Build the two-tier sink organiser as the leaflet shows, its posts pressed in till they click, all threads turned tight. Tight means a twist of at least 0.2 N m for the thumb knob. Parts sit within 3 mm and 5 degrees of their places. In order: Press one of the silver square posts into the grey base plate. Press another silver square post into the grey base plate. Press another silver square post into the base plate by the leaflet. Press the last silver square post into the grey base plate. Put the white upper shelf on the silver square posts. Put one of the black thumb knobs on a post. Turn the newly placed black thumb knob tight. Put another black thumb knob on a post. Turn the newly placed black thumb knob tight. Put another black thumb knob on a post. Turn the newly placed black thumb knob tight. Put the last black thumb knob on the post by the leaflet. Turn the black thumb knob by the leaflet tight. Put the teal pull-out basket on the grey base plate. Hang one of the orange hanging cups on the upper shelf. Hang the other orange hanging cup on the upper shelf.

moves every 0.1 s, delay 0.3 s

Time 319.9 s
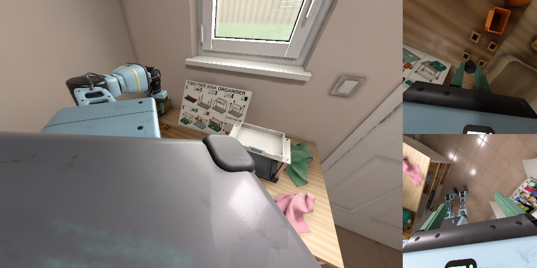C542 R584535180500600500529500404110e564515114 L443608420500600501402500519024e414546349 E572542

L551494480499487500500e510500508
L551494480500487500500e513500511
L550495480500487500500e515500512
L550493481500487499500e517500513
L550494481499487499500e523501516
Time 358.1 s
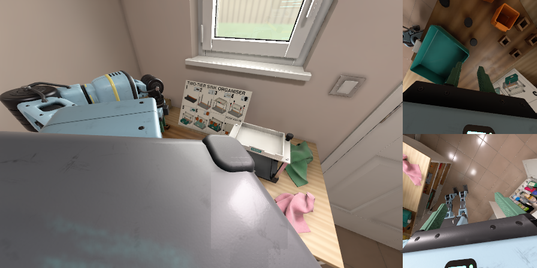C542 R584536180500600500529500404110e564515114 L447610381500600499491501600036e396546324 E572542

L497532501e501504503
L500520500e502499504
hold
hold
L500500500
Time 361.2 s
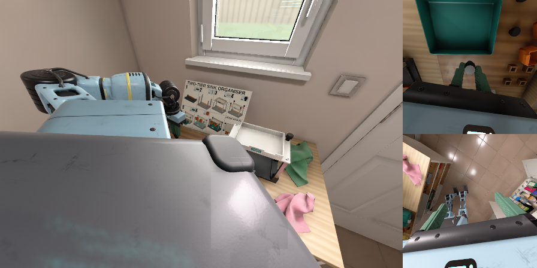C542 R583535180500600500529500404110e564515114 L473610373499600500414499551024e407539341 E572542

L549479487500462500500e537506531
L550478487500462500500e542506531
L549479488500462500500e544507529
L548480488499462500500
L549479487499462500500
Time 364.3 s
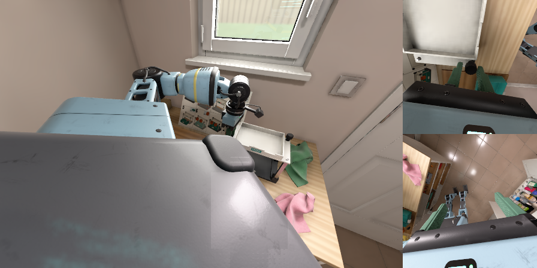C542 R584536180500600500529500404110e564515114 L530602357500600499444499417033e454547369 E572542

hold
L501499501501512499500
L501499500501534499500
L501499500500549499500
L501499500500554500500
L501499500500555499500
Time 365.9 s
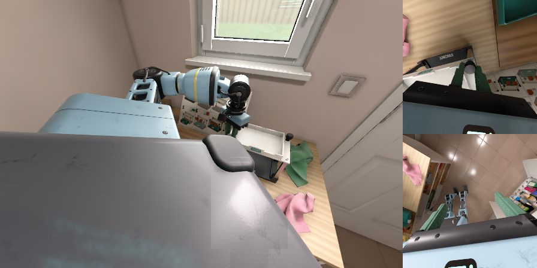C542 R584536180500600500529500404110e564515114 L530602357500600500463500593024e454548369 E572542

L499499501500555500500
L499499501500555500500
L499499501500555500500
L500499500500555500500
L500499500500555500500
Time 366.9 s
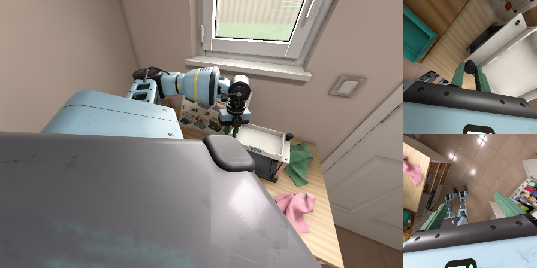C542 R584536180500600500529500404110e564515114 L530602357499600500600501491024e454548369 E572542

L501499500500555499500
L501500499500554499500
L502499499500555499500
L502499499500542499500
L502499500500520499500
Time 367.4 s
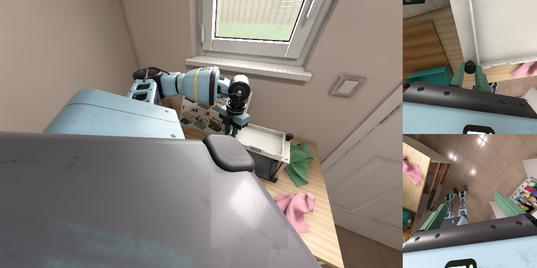C542 R584536180500600500529500404110e564515114 L530602357500600500544500410024e454548368 E572542

L502499500500506499500
hold
hold
L502499499500500499510
L502499499500500499509
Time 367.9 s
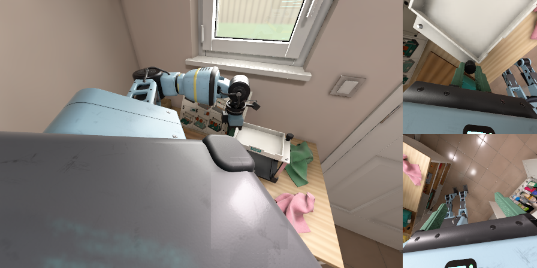C542 R584536180500600500529500404110e564515114 L530602357499600500497500400024e454548369 E572542

hold
L500501500500499500500
L499501500500487500500
L499500500500465500500
L500499500500449500500
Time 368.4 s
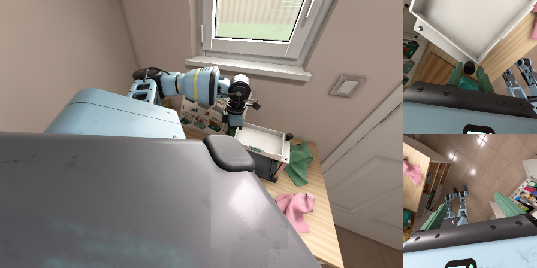C542 R584536180500600500529500404110e564515114 L530602357500600500497500400033e454548369 E572542

L500499500500445500500
L500500500499444500500
L500500500499444500500
L500500500500444500500
L500500500500444500500
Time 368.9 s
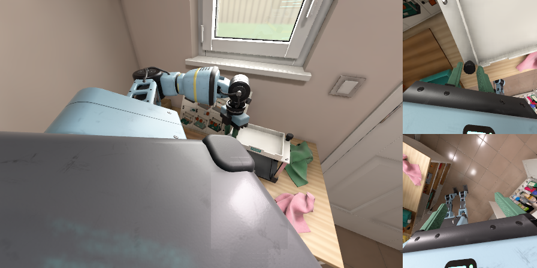C542 R584536180500600500529500404110e564515114 L530602357500600500566500425033e454548369 E572542

L500500500500444500500
L500500500500444500500
L500500500500445500500
L500500500499444500500
L500500500499444500500
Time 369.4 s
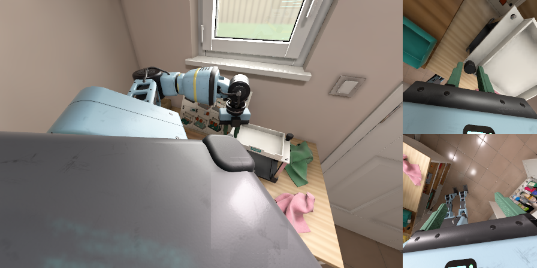C542 R584536180500600500529500404110e564515114 L530602357500600500598500520033e454548369 E572542

L500500500500444500500
L500500500500444500500
L500500500500444500500
L500500500500445500500
L500500500500444500500
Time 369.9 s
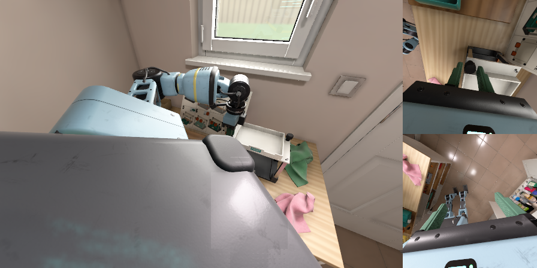C542 R584536180500600500529500404110e564515114 L530602357500600500532500595033e454548369 E572542

L500500500500445500500
L500500500500445500500
L500500500500444500500
L500500500499444500500
L500500500499444500500
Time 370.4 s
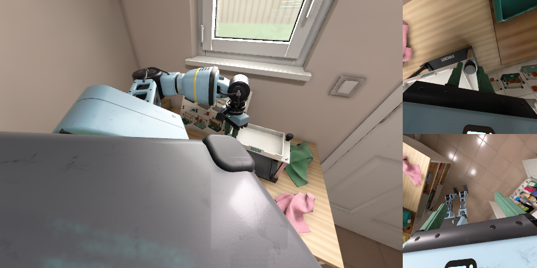C542 R584536180500600500529500404110e564515114 L530602357500600500434500575033e454548369 E572542

L500500500500444501500
L500500500500444501500
L500500500500445500500
L500500500500444500500
L500500500500444500500
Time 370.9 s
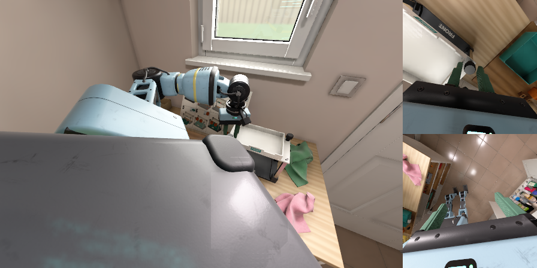C542 R584536180500600500529500404110e564515114 L530602357500600500402500481033e454548369 E572542

L500500500500457500500
L500500500500479500500
hold
hold
L500500500499500500481
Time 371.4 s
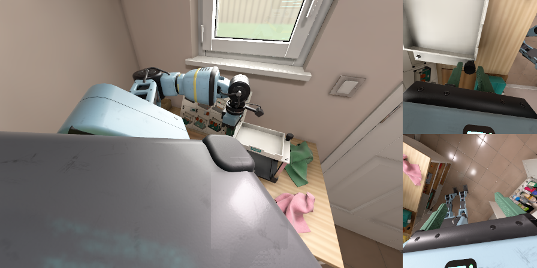C542 R584536180500600500529500404110e564515114 L530602357500600500454500411033e454548369 E572542

hold
hold
hold
L500500500501513500500
L500500500501535500500
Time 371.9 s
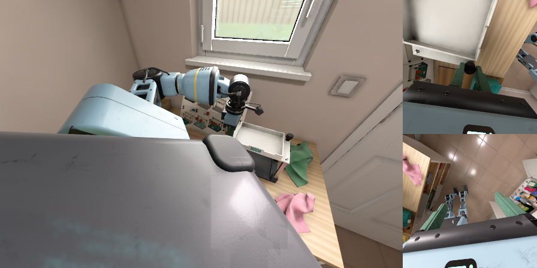C542 R584536180500600500529500404110e564515114 L530602357500600499456499410024e454548369 E572542

L500500500500550500500
L500500500500554500500
L500500500500556499500
L500500500500556499500
L501500500500556499500
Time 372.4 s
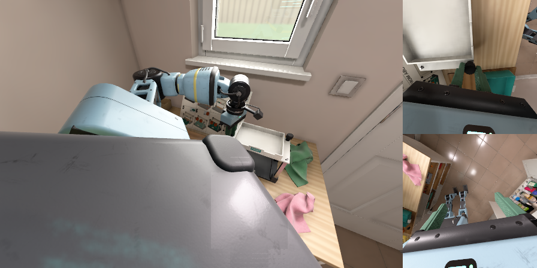C542 R584536180500600500529500404110e564515114 L530602357499600500416499446024e454548369 E572542

L501500500500556499500
L501500500500556499500
L501500500500556499500
L501500500500555499500
L501500500500556499500
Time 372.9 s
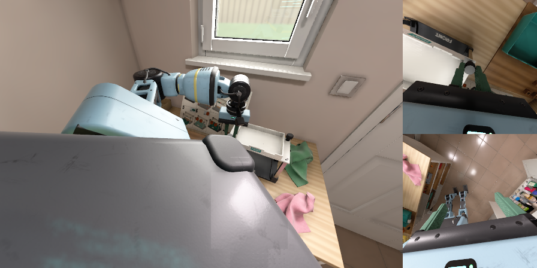C542 R584536180500600500529500404110e564515114 L530602357499600500411499546024e454549369 E572542

L501500500500556499500
L501500500500556499500
L501500499499556499500
L501500499499555499500
L501500499500556499500
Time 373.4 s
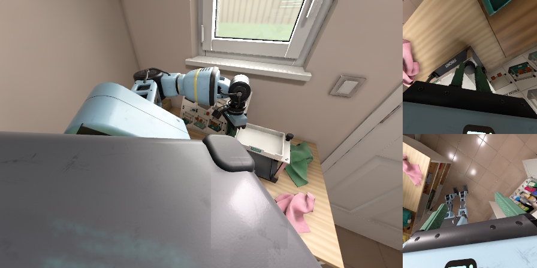C542 R584536180500600500529500404110e564515114 L530602357499600500495500600024e454549369 E572542

L501500499500557500500
L501500499500555500500
L501500499500556500500
L501500499500556500500
L500500499500555500500
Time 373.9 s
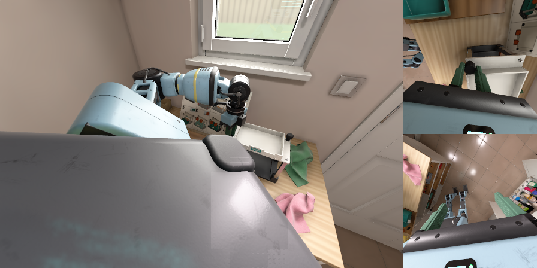C542 R584536180500600500529500404110e564515114 L530602357500600500584500555024e454548368 E572542

L500500499500556500500
L500500499500556500500
L500500499500555500500
L500500499500556500500
L500500499500556500500
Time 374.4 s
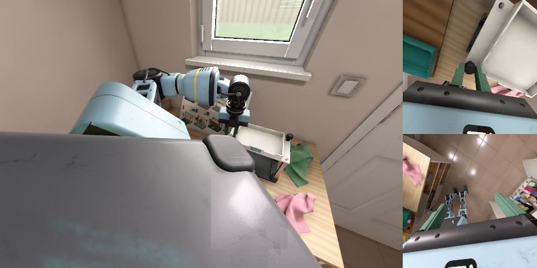C542 R584536180500600500529500404110e564515114 L530602357500600500590500455024e454549368 E572542

L500500499500556500500
L500500499500543500500
L500500500500521500500
hold
hold
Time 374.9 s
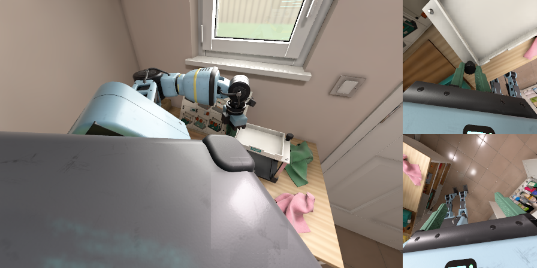C542 R584536180500600500529500404110e564515114 L530602357500600500509500400024e454549368 E572542

hold
L500500500500500500510
L500500500500500500509
hold
hold
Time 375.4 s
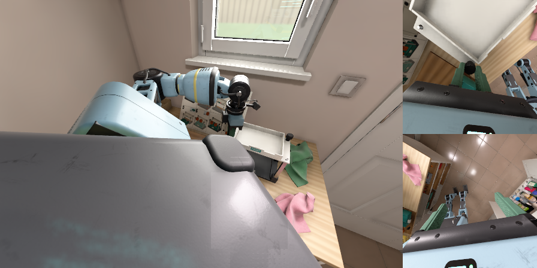C542 R584536180500600500529500404110e564515114 L530602357500600500498500400028e454549369 E572542

L500500500500487500500
L500499500500465500500
L500499500500450500500
L500500500500445500500
L500500500500445500500
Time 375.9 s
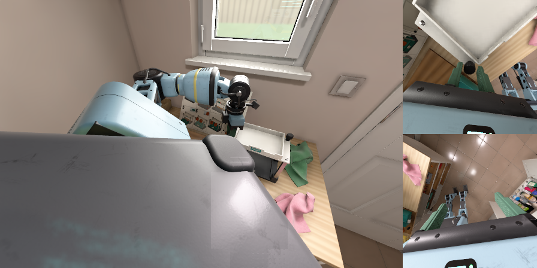C542 R584536180500600500529500404110e564515114 L530602357500600500521500402033e454549369 E572542

L500499500500444500500
L500500500500444500500
L500500500500444500500
L500500500500444500500
L500500500500444500500
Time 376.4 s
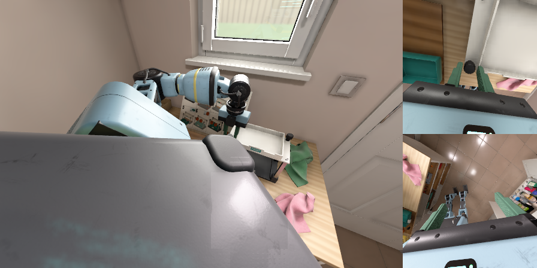C542 R584536180500600500529500404110e564515114 L530602357500600500595500469033e454549369 E572542

L500500500499444500500
L500500500500445500500
L500500500500445500500
L500500499500444500500
L500500500500444500500
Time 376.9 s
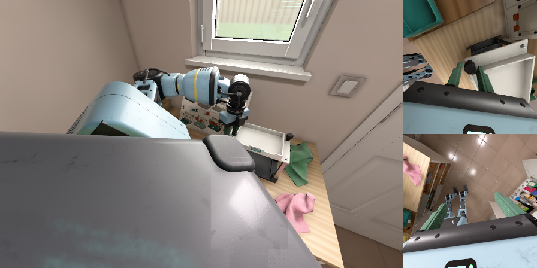C542 R584536180500600500529500404110e564515114 L530602357499600500575500566033e454549369 E572542

L500500500500444500500
L500500500500444500500
L500500500500444500500
L500500500500444500500
L500500500500444500500
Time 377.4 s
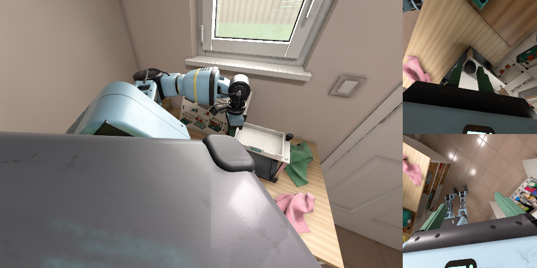C542 R584536180500600500529500404110e564515114 L530602357500600500480500598033e454549369 E572542

L500500500500444500500
L500500500500445500500
L500500500500444500500
L500500500500444500500
L500500500499444500500
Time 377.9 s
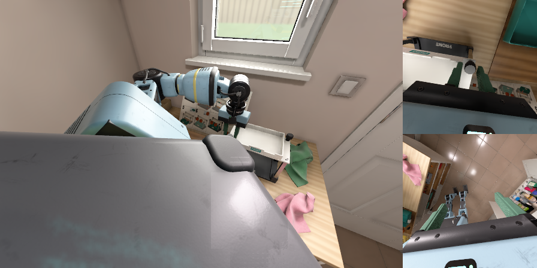C542 R584536180500600500529500404110e564515114 L530602357500600500405500533033e454549369 E572542

L500500500499444500500
L500500500500444500500
L500500500500445501500
L500500500500457500500
L500500500500478500500
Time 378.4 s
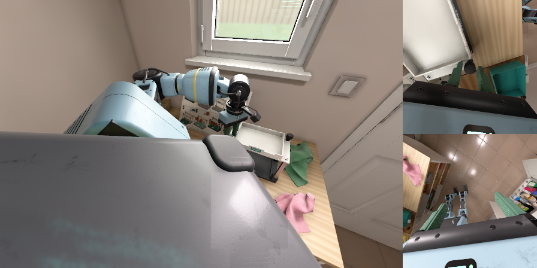C542 R584536180500600500529500404110e564515114 L530602357500600500425500434033e454549368 E572542

hold
hold
L500500500500501500481
hold
hold
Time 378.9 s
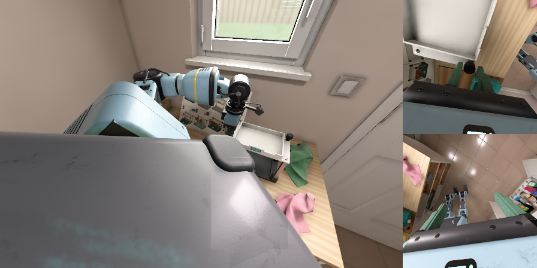C542 R584536180500600500529500404110e564515114 L530602357500600500456500410033e454549369 E572542

hold
L500500500500512500500
L500500500500535500500
L500500500500550500500
L500500500500555500500
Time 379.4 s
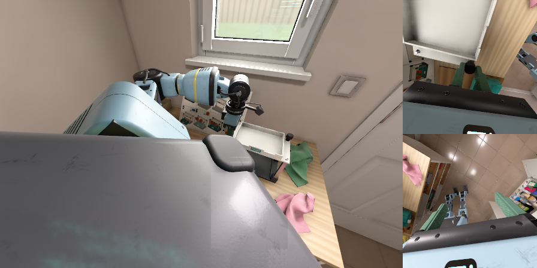C542 R584536180500600500529500404110e564515114 L530602357500600500449500414024e454549369 E572542

L500500500500555500500
L500500500500556500500
L500500500500556500500
L500500500500556499500
L500500500500556499500
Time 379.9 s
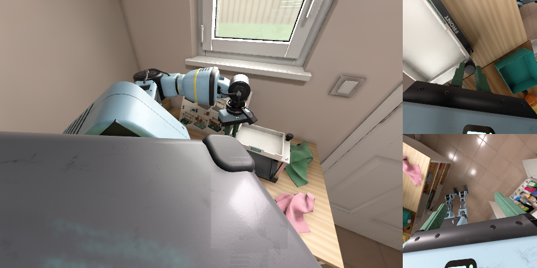C542 R584536180500600500529500404110e564515114 L530602357500600500400500495024e454549369 E572542

L501500500500556500500
L501500500500557500500
L501500500500556499500
L501500500500556499500
L501500500500556499500
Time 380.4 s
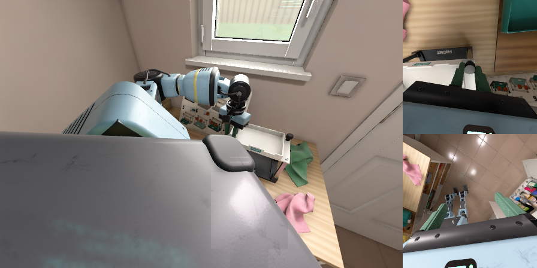C542 R584536180500600500529500404110e564515114 L530602357499600500446500584024e455550369 E572542

L501500500500555499500
L501500500500556499500
L501500500500556500500
L501500499500556500500
L501500499500556499500
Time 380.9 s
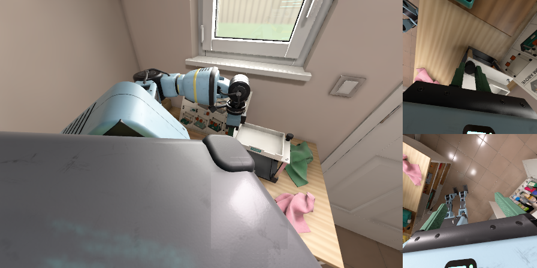C542 R584536180500600500529500404110e564515114 L530602357500600500545500589024e454549368 E572542

L501500499500556499500
L501500499500556500500
L501500499500556500500
L500500499500556499500
L500500499500556499500
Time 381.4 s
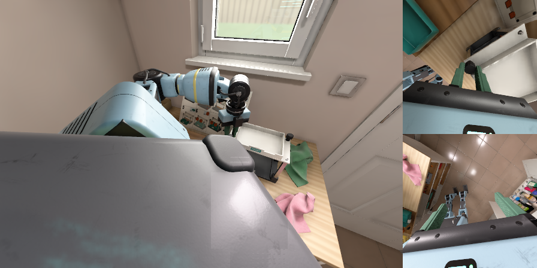C542 R584536180500600500529500404110e564515114 L530602357499600500600501506024e454550368 E572542

L500500499500555500500
L500500499500555500500
L500500499500556500500
L500500499500556500500
L500500499500544500500
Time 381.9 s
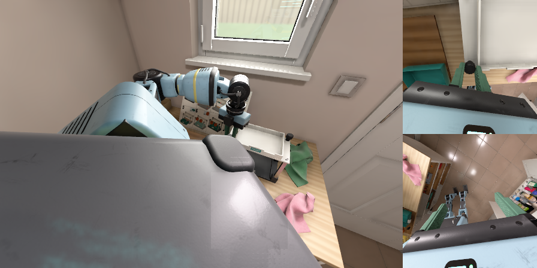C542 R584536180500600500529500404110e564515114 L530602357500600500555500417024e454549368 E572542

L500500500500521500500
hold
hold
L500500500500500500510
L500500500500500500509
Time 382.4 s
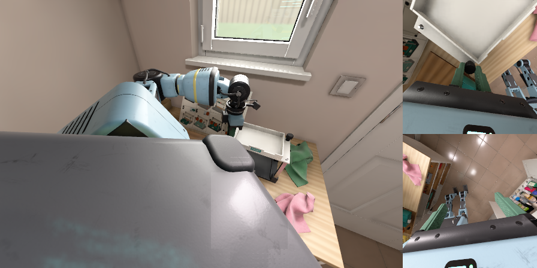C542 R584536180500600500529500404110e564515114 L530602357500600500498500400024e454549369 E572542

hold
hold
L500500500500496500500
L500500500500477500500
L500500500500456500500
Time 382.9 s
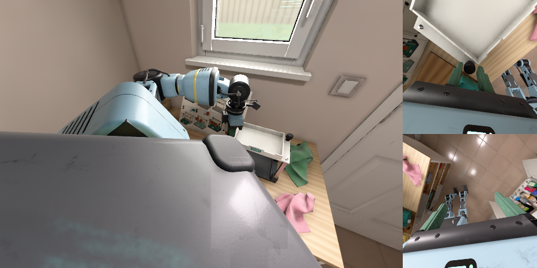C542 R584536180500600500529500404110e564515114 L530602357500600500498500400033e454549369 E572542

L500500500500446500500
L500500500499444500500
L500500500499445500500
L500499500500444500500
L500499500500445500500
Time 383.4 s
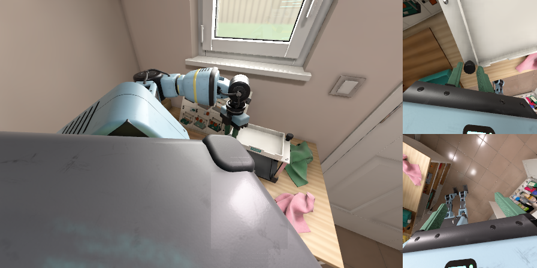C542 R584536180500600500529500404110e564515114 L530602357500600500567500426033e454549369 E572542

L500500500500445500500
L500500500500444500500
L500500500500444500500
L500500500499445500500
L500500500499445500500
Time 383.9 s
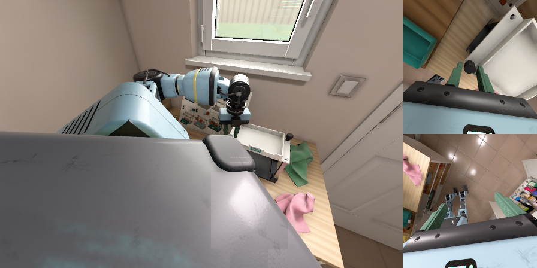C542 R584536180500600500529500404110e564515114 L530602357500600500598500520033e454550369 E572542

L500500500500444500500
L500500500500444500500
L500500500500444500500
L500500500500445500500
L500500500500445500500
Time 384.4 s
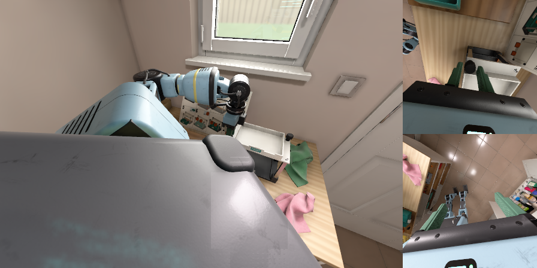C542 R584536180500600500529500404110e564515114 L530602357500600500532500595033e454549369 E572542

L500500500500445500500
L500500500500444500500
L500500500499444500500
L500500500499444500500
L500500500500445501500
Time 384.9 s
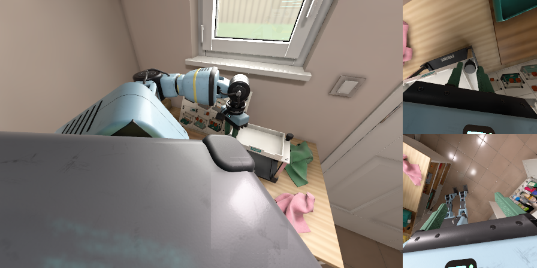C542 R584536180500600500529500404110e564515114 L530602357500600500435500576033e454549369 E572542

L500500500500444501500
L500500500500444500500
L500500500500445500500
L500500500500444500500
L500500500500444500500
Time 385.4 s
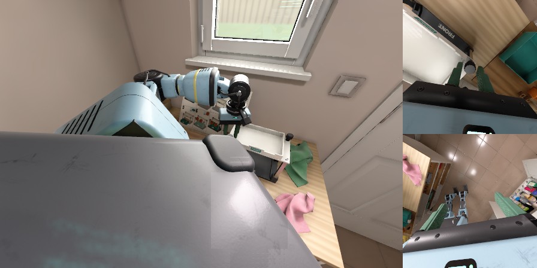C542 R584536180500600500529500404110e564515114 L530602357500600500402500481033e454550368 E572542

L500500500500448500500
L500500500500468500500
L500500500499488500500
hold
L500500500500500500481
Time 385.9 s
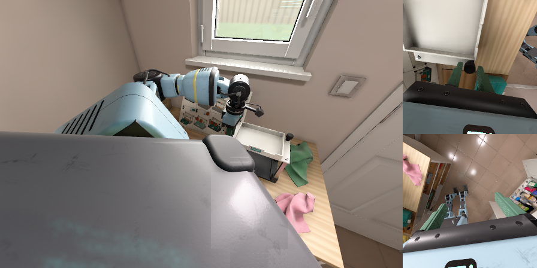C542 R584536180500600500529500404110e564515114 L530602357500600500453500412033e454550369 E572542

hold
hold
hold
L500500500500504500500
L500500500500523500500
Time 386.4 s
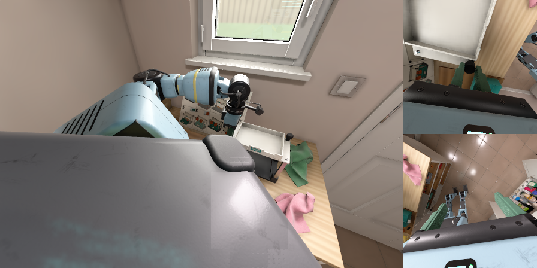C542 R584536180500600500529500404110e564515114 L530602357500600500455500411024e454550369 E572542

L500500500500544500500
L500500500500554500500
L500500500501555500500
L500500500501555499500
L500500500500556499500
